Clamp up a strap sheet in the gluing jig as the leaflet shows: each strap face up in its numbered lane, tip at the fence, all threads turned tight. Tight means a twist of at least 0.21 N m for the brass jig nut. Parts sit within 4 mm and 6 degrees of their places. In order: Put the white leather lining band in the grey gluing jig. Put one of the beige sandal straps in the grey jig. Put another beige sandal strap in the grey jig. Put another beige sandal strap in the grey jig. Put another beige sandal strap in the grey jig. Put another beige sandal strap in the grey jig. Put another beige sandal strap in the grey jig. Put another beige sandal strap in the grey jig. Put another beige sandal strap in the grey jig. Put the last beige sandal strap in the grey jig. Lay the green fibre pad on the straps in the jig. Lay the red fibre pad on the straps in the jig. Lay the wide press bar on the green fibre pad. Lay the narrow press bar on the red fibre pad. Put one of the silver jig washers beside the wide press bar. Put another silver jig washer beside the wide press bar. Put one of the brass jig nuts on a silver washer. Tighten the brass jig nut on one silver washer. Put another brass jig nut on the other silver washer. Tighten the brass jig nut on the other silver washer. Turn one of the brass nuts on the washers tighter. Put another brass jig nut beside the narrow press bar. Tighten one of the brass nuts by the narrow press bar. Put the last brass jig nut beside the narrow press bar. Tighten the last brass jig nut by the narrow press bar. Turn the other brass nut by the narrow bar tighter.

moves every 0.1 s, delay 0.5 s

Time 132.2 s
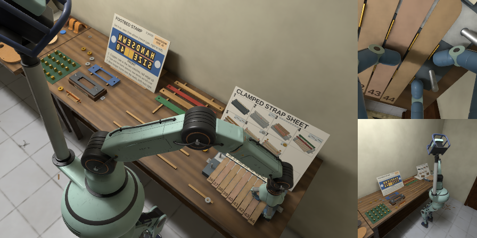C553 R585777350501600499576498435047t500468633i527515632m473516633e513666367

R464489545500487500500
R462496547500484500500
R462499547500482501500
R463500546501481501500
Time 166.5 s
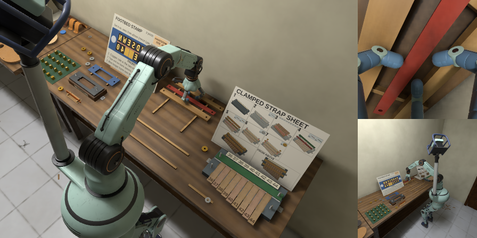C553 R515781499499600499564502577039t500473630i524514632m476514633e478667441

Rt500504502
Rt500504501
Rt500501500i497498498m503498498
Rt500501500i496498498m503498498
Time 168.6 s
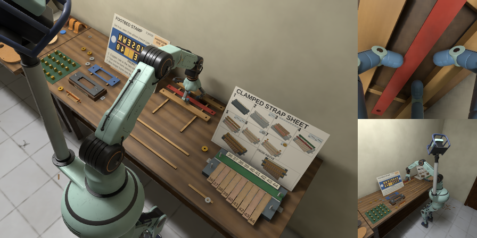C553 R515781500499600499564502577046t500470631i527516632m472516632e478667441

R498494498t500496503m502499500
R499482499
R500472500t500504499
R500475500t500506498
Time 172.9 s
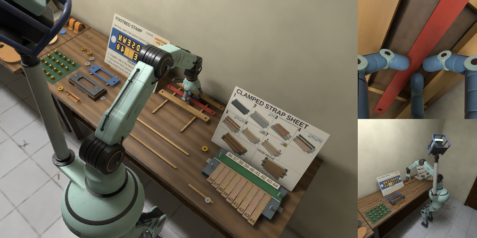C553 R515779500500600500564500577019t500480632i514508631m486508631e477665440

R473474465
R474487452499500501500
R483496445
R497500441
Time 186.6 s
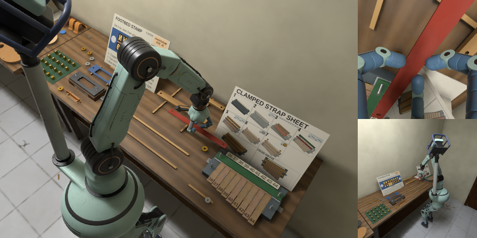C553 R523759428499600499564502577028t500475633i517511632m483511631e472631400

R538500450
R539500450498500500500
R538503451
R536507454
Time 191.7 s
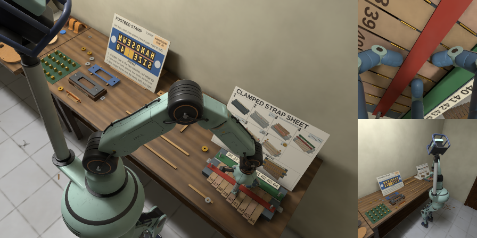C553 R563775371500600499564501576049t500468634i529517636m472516636e502650379

R466496550501499501500t500498501
R466499551
R466500551
R467501551
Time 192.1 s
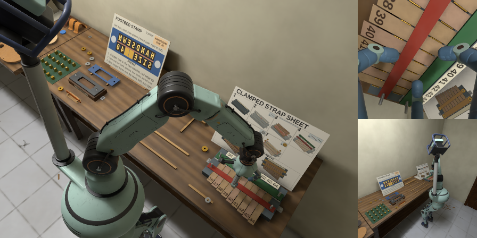C553 R558763378500600499564501576057t500465638i533519639m468518639e492641384

R467501552
R469500553
R471500554502500500500
R472501554
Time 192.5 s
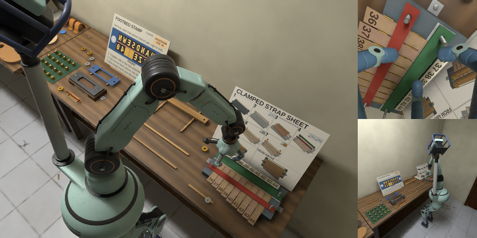C553 R544761400500600499564501577058t500463638i532519638m468518639e482635393

R474500555
R476500557
R478500557501499501500
R478501558
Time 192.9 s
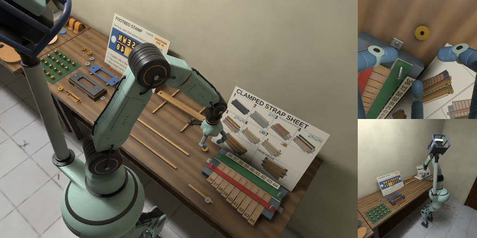C553 R530761423500600498564501577058t500463638i532519638m468518639e475633401

R479501557
R479502557
R479506557
R482517549
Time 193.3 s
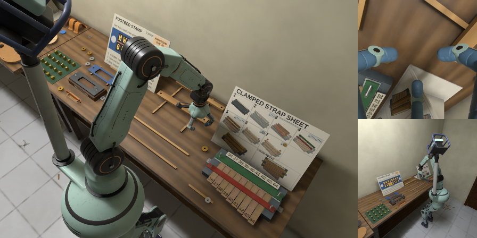C553 R518761447500600499564501577058t500463638i532519638m468518639e471635411

R486526538
R493527521
R499523507
R500513500
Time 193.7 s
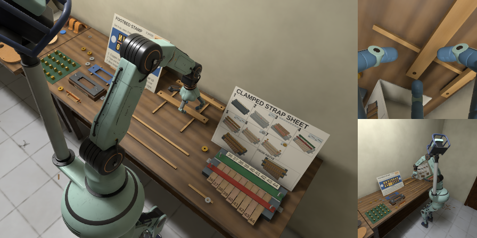C553 R509762472500600499563501578058t500463638i532519638m468518639e469642423

R500504499
hold
hold
R500507500
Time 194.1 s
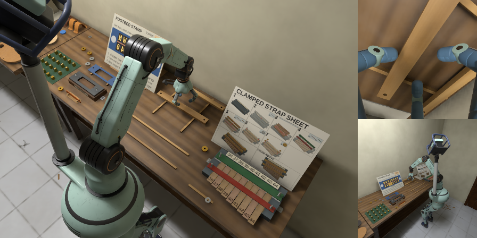C553 R504772486500600499563501578058t500463638i532519638m468518639e471650432

R500513500501500500500
R500513500
R500511500
R499509500
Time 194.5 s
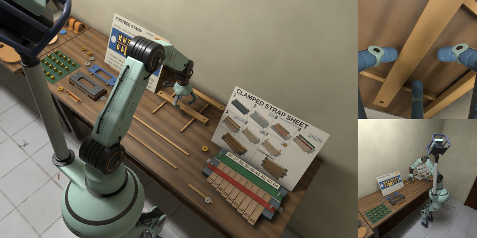C553 R504774486500600499563500578058t500463638i532519638m468518639e471650432

R500507500
R500504500
hold
hold
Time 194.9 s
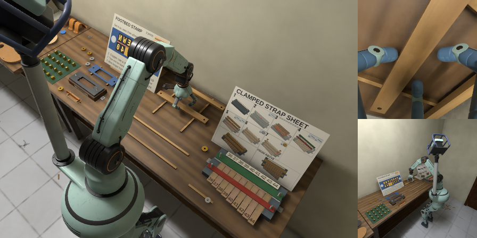C553 R504779486500600500563500578058t500463638i532519638m468518639e472653434

R500501500t500502498i495497494m505497494
R500502500t500510496i499499500m501500500
R500503500t500504498i496498499m504498499
R500503500t500500499i497498497m503498497
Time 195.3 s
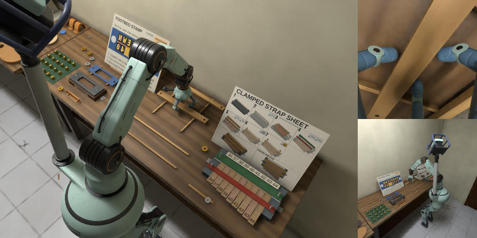C553 R504781486500600500563500578058t500463638i532519638m468518639e473654435

R500502500t500495502i493496496m508495496
Rt500498501i499499500m501499500
Rt500504499i496497498m504498498
Rt500512493i491495494m508495494
Rt500512492i490494493m510494493
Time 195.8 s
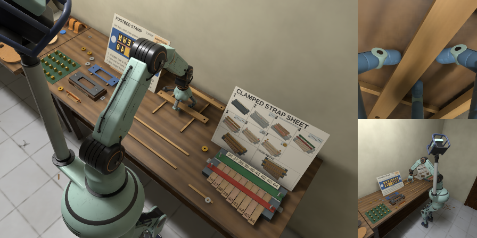C553 R504782486500600500563500578050t500469636i529517637m471517637e473655435

Rm507495495
Rt500509495i496494497m504495497
Rt500508496i498494498m502494498
Ri496494497m504495497
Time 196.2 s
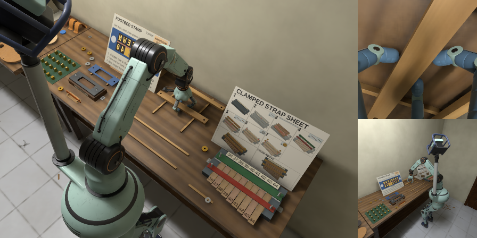C553 R504782486500600500563500578044t500467636i525514634m476514634e473655435

hold
hold
R500495500
R500491500
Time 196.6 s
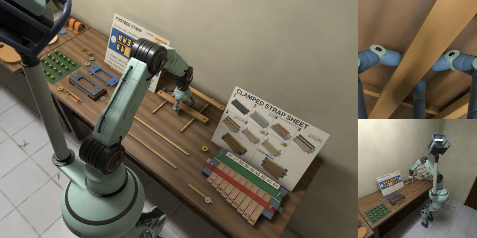C553 R504782486500600500563500578037t500469633i520515630m480515631e473655435

R500489500
R500488500
R500486500
R500483499
R500472498
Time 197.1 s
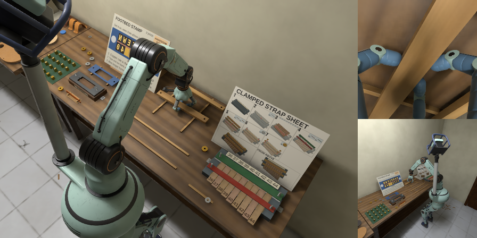C553 R504781486500600500563500578037t500469633i519515630m481515630e472654434

R501461493
R503463475m503494498
R505473456
R508486446
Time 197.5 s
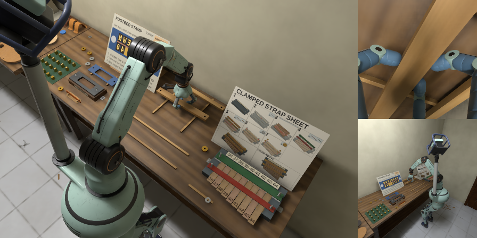C553 R504776485500600500563500578037t500469633i519515630m481515630e471650432

R510495443
R515499443
R521500444
R527500447
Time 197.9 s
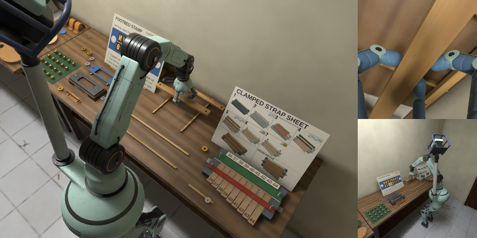C553 R505761478500600501563499578037t500469633i519515630m481515630e467639421

R532500450499500499500
R536500452
R538500454
R539500455
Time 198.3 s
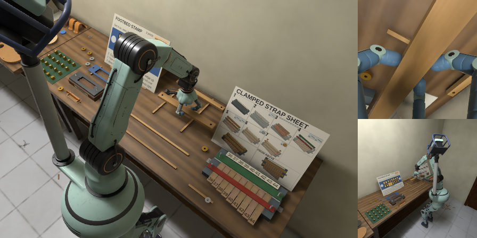C553 R510758453500600501563499578037t500469633i519515630m481515631e467632409

R540500455499501499500
R540501454
R540500454
R540500455
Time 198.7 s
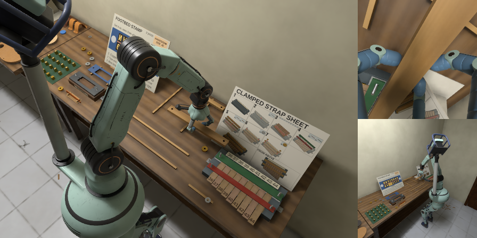C553 R524758432500600502563499578037t500469633i519515630m481515631e473632401

R539500455
R539501455
R539502456
R537505457
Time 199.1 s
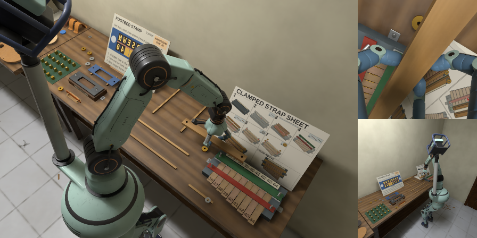C553 R541758412500600502564499577037t500469633i519515630m481515631e481635395

R533509462
R521514476
R510516490
R503511498
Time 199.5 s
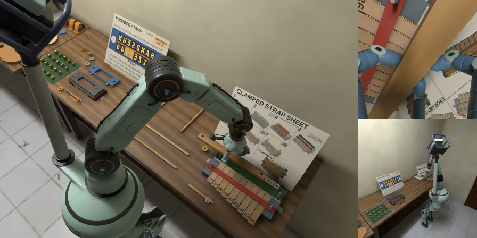C553 R558759393500600502564499577037t500469633i519515630m481515631e492641387

R500503500
hold
hold
hold
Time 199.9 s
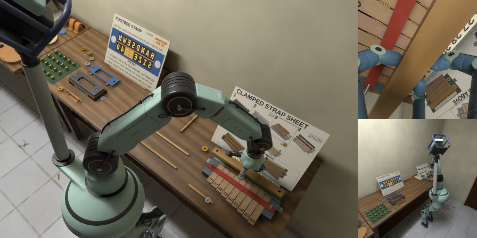C553 R570763379500600502564499577037t500469633i519515630m481515631e500648382

hold
hold
R505500506501501499500
R509500511i497494498m502493498
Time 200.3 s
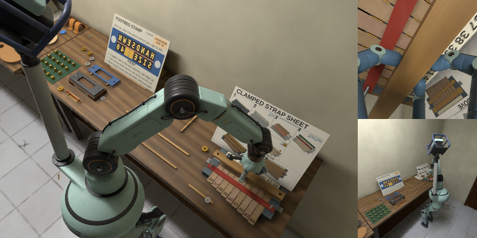C553 R570765379501600501564499577037t500469633i519515630m481515631e501649382

R510501512501501499500
R509502511
R506504507501500499500m503495497
R502506502
R500507500
R499507500
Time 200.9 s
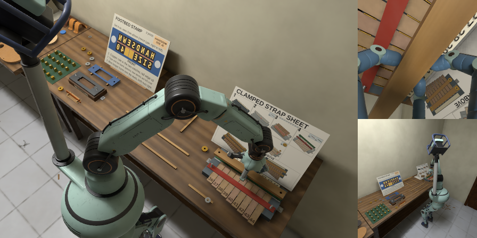C553 R572765382502600502564497576037t500469633i519515630m481514631e502650383

R499507500
R500506500
R500504500
hold
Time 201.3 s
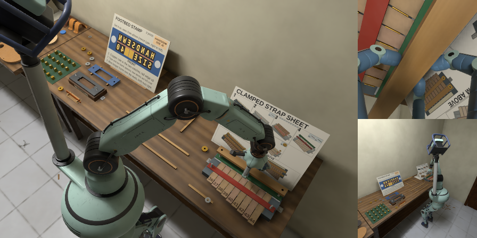C553 R575768384503600503565496576037t500469633i519514631m481514630e503652383

R500500500
hold
hold
R500501499
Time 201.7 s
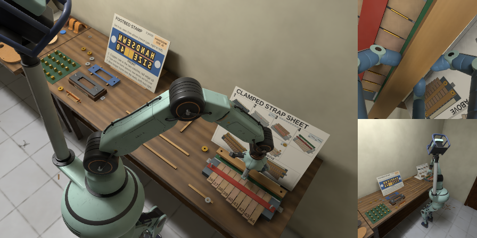C553 R574771384503600503565496576037t500469633i519514630m481514630e504653383

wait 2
R501500500
R501500501
hold
R499500502
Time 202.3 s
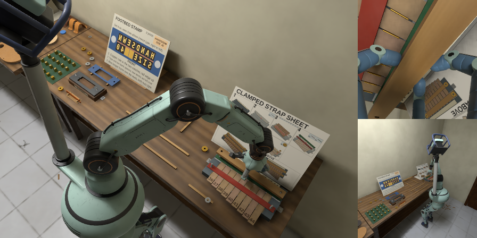C553 R574771384503600503565496576036t500469633i519514630m481515630e504654383

hold
R499499500
R499499499
hold
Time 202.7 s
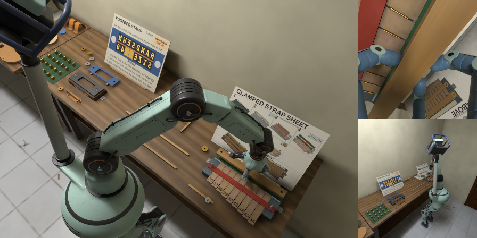C553 R575771384503600503565496576036t500469633i519514630m481515630e505654383

R501500499
hold
hold
R500499501
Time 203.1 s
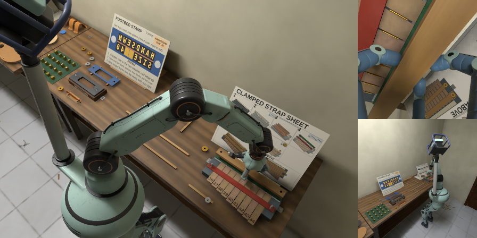C553 R574771385503600503565496576036t500469633i519514630m481514630e504653384

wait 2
R500500500
R500501500
R500505500
R500509500
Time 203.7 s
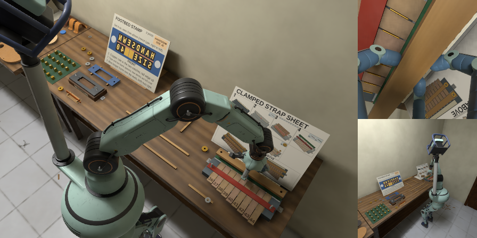C553 R574771384503600503565496576036t500469633i519514631m481514630e504654383

R500510500
R500510500
R500508500
R500505500i497495497m502495499
R500503500
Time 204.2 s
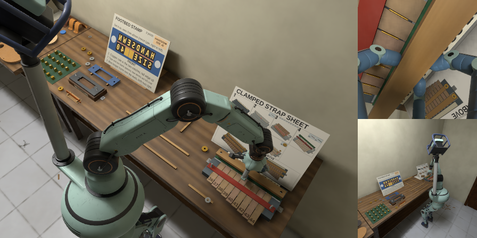C553 R574773384503600503565496576036t500469633i519514631m481514630e505655384

R500501500
hold
hold
R500500500t500504498i498497498m501497499
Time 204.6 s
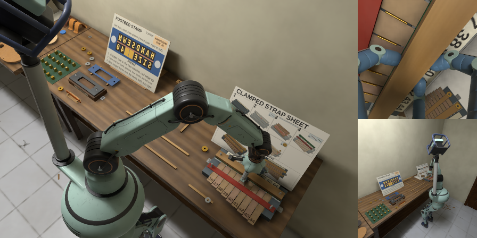C553 R574777384503600503565496576036t500469633i519514630m481514630e507657384

R500499500t500501500i499500500m501500500
R500498500t500498503i502501500m498501500
R500498500t500496505i504502500m496502500
R500498500t500492508i511505506m489505506
R500498500t500492507i512504508m488504508
Rt500494503i509502506m491502506
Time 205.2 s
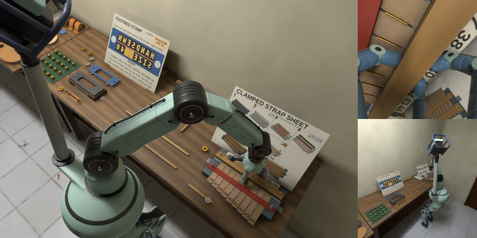C553 R574777384503600503565496576036t500468633i519514630m481514630e507657384

Rt500494501
Rt500498497
hold
Rt500496499
